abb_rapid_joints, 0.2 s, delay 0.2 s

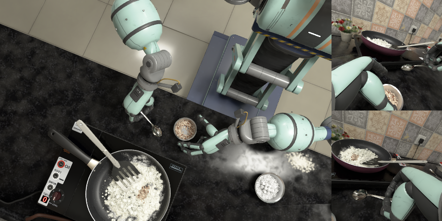R joints 91 87 -103 137 39 -65 96, 457 -352 112, 17 19 -97, 88 -48 6, 0, tips 18 36 107, 19 53 109, 6 43 68, -10 41 61. L joints 33 10 -58 110 -156 56 -103, 440 -189 70, -16 -77 -62, -98 21 1, 96, tips 16 9 124, 23 -102 125, 7 -102 125, -10 -40 66. Torso joints 462. Camera 569 -227 1111, -15 -6 -99, -38 92 0
T_ROB_R: MoveAbsJ [91.2,87.0,-103.4,136.6,39.3,-64.8,96.2], vmax, fine, tool0;
T_ROB_R: g_MoveTo 0.0;
T_ROB_R: Set_thumb [17.6,35.7,106.7];
T_ROB_R: Set_index [18.8,52.8,108.6];
T_ROB_R: Set_middle [6.5,43.5,68.0];
T_ROB_R: Set_ring [-10.1,40.7,60.8];
T_ROB_L: MoveAbsJ [32.6,9.7,-58.3,109.7,-156.4,56.5,-102.9], vmax, fine, tool0;
T_ROB_L: g_MoveTo 95.7;
T_ROB_L: Set_thumb [15.5,8.5,124.2];
T_ROB_L: Set_index [23.4,-102.3,125.4];
T_ROB_L: Set_middle [6.5,-102.0,125.4];
T_ROB_L: Set_ring [-9.7,-40.2,65.9];
Set_torso [461.9];

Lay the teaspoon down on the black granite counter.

T_ROB_R: MoveAbsJ [89.7,95.1,-102.6,131.2,50.9,-44.6,68.9], vmax, fine, tool0;
T_ROB_R: Set_thumb [18.2,39.3,105.0];
T_ROB_R: Set_index [18.8,49.9,107.0];
T_ROB_R: Set_middle [6.4,43.5,68.9];
T_ROB_R: Set_ring [-10.1,40.7,60.9];
T_ROB_L: MoveAbsJ [37.4,13.1,-55.1,116.0,-150.2,62.6,-101.3], vmax, fine, tool0;
T_ROB_L: g_MoveTo 96.0;
T_ROB_L: Set_thumb [15.6,8.6,124.4];
T_ROB_L: Set_index [23.4,-102.1,125.5];
T_ROB_L: Set_middle [6.5,-102.2,125.3];
T_ROB_L: Set_ring [-9.7,-40.2,66.0];
